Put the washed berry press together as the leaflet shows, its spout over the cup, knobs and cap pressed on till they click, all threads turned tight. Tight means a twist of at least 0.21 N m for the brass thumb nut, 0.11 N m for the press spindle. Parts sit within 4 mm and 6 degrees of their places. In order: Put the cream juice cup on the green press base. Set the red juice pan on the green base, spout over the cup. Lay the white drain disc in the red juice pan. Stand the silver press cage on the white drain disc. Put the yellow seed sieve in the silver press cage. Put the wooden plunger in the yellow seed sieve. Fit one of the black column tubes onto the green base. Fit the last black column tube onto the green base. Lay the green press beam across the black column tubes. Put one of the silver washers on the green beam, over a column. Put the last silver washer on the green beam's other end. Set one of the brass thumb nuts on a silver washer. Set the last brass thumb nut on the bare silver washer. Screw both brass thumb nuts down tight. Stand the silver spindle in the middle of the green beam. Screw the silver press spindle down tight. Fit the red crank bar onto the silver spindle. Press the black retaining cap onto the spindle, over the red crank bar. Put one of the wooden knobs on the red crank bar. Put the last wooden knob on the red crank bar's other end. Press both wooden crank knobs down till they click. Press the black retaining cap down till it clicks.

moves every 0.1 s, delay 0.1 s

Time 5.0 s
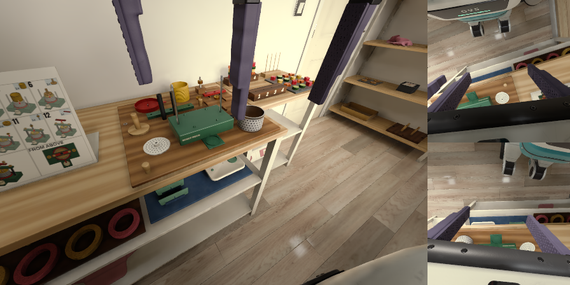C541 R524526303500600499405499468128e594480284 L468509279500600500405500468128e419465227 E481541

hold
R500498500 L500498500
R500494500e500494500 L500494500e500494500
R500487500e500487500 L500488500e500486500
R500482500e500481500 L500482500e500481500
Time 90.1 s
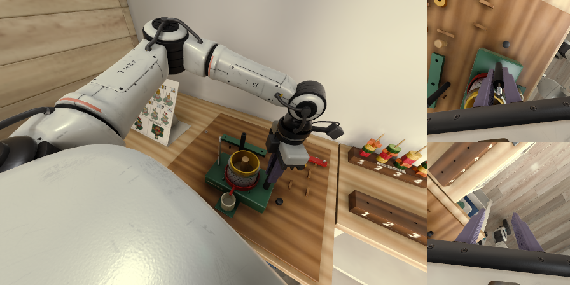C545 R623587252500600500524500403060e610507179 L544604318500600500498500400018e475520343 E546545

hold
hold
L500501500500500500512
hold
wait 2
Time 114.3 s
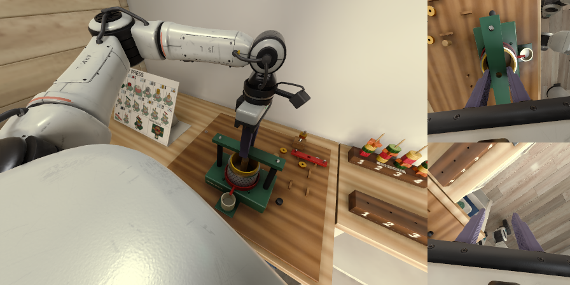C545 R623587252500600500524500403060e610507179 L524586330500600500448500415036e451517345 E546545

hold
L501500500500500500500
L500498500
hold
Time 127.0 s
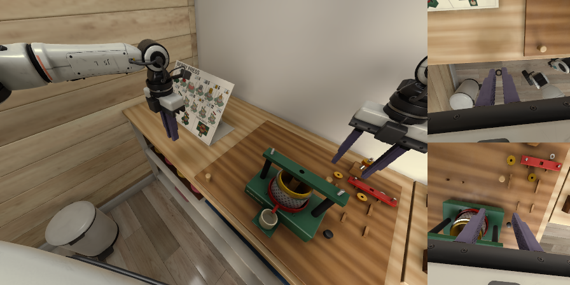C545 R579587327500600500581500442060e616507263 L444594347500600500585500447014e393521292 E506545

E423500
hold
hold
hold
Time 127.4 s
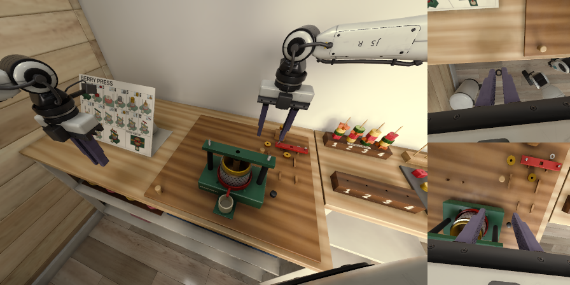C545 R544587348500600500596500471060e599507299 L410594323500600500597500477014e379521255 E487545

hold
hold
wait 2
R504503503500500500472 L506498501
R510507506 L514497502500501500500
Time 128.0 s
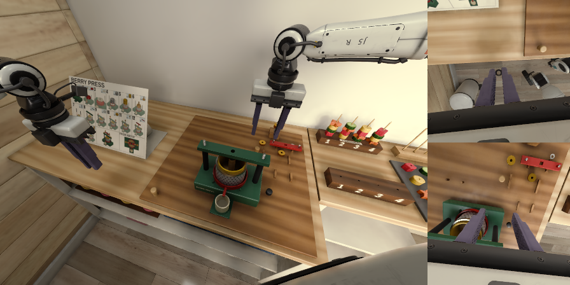C545 R542587348500600500596500472060e599507300 L409594322500600500598500479014e379521254 E486545

R519514511 L526496505500503500500
R526520516 L536495508500504500500
R531524520500501500500e510521501 L544492509500504500500
R534525522 L547490509500504500500
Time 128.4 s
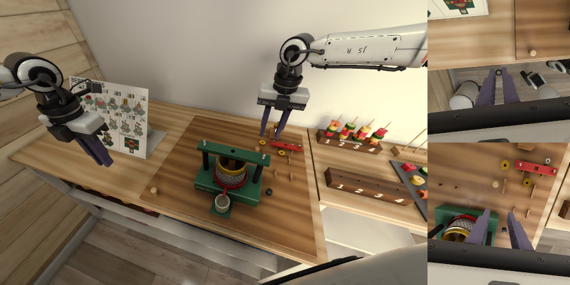C545 R552594354500600500596500472032e602513300 L422592324500600500597500474014e385519261 E486545

R535526522 L548489509500504500500
R534526522 L548488509500504499500
R535526522 L548488509500504499500
R535525523501501500500 L548488510500505500500
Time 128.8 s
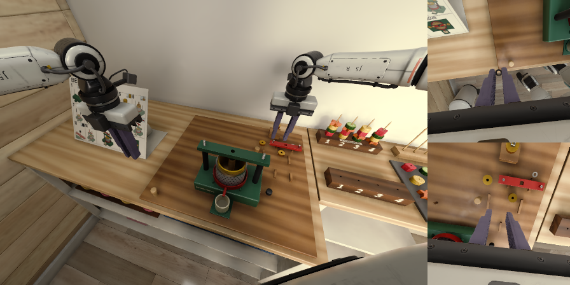C545 R567606364500600499596500471032e604521301 L443587328500600500595500468014e398516272 E486545

R535525523 L548488510500505500500e535492519
R534524523 L548488509500504499500e537491517
R534522522 L547488509501504499500
R531521521500501500500 L547489509501505500500
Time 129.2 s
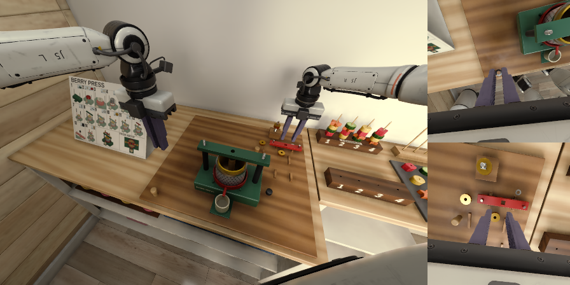C545 R583616374500600500595500470032e600529305 L465581332500600499592500462014e415513280 E486545

R526518517 L547490509500504500500
R520516513 L544493509500504499500
R513511508 L537497507501504499500
R506508504 L529501506501503500500
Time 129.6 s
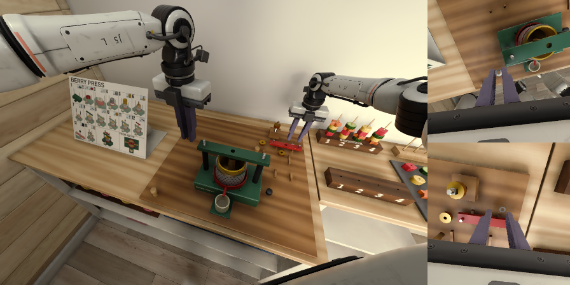C545 R594624380499600499595500470032e593537308 L485577336500600499589500455014e433513284 E486545

L518504504
R501501501 L508506502
L502504501
hold
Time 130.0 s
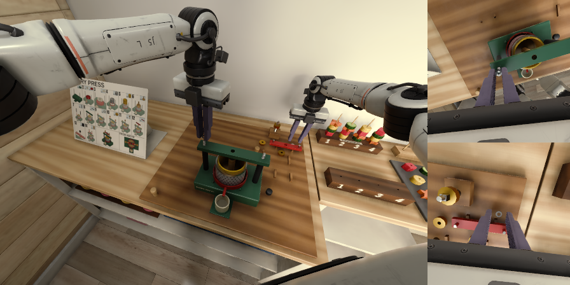C545 R595626381500600500595500470032e593538309 L492579337500600500589500454014e438514285 E486545

R500500500
L500500500
hold
L500502500
L500504500500501500500
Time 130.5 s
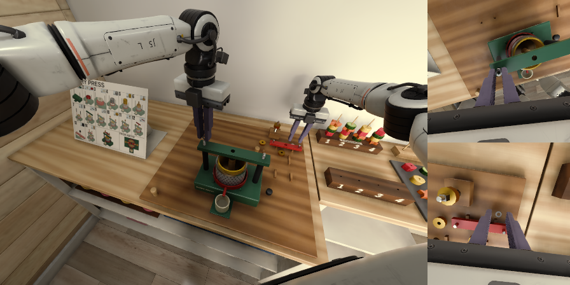C545 R595626381500600500595500469032e593538309 L492580338500600500589500454014e438514285 E486545

L499505500
L499505499
L500505499
L500505500
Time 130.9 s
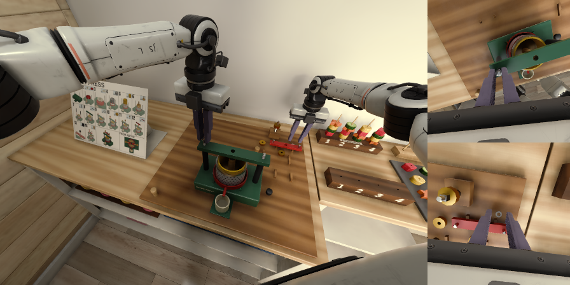C545 R595626381500600500595500469032e593538309 L492582337500600500588500453014e438515285 E486545

L500505500
L500506500
L500507500
L500507501
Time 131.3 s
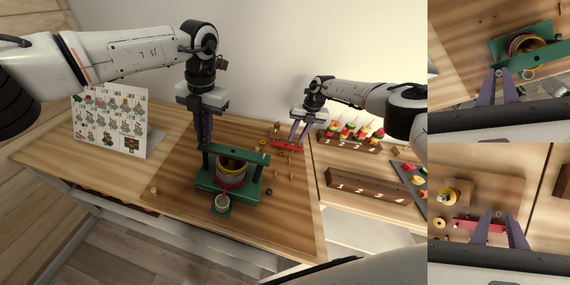C545 R595625381500600500595500469032e593538309 L492584337500600500588500453015e437516286 E486545

L500506501
L500506501
L500505500
L500505500
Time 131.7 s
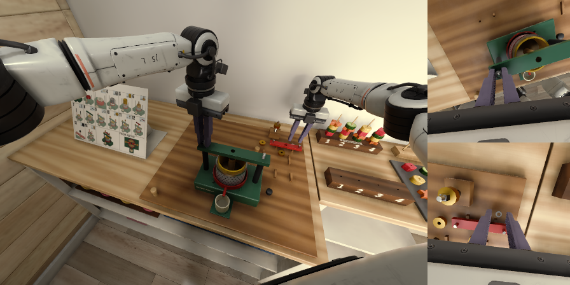C545 R595626381500600500595500469032e593538309 L492586337500600500588500453015e437517286 E486545

hold
hold
L500501500500500500511
hold
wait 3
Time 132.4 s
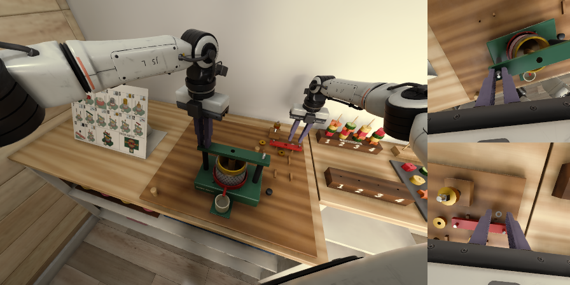C545 R595626381500600500595500469032e593538309 L492587337500600500588500453018e437518286 E486545

L500501501
R500501500 L500500501500499500500
R500504500 L499495500500496500500
R500507500 L498488500500492500500
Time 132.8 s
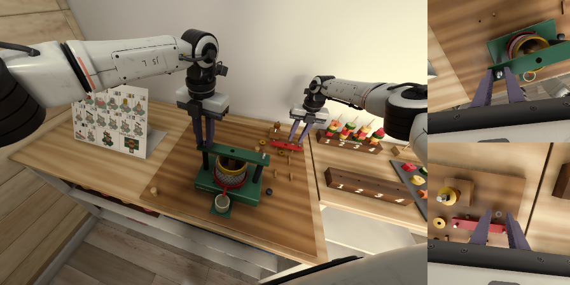C545 R595626381500600500595500469032e592539309 L492587337500600500589500454026e437517286 E486545

R500511500 L495477499500483500500
R501513501 L491468498500475500500
R500511500 L486465496500470500500
R499507500 L480467494500468500500
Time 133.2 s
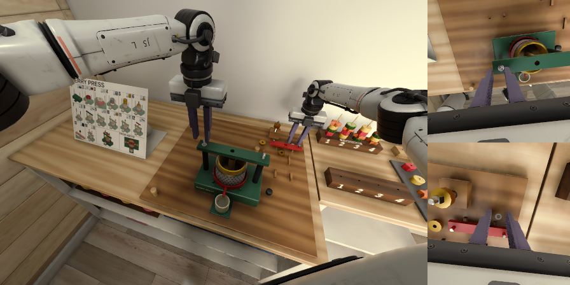C545 R595631381500600500595500469032e590542309 L489575337500600500599500483026e434510284 E486545

R500503500 L472474491500468500500
L465483490499468500500
L461493490499467500500
L461499490499467500500
